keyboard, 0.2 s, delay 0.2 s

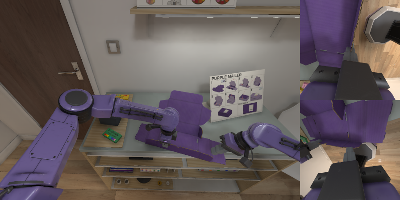R 299 549 280, -45 88 16, 86 48 -19, 0. L 80 593 340, 0 100 1, -29 1 -96, 3. Base. Head 14 41. Camera 1464, 0 65 76, 100 0 0

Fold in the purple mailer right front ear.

R> d9 f12 w10 L> d4 w1 q1 x3
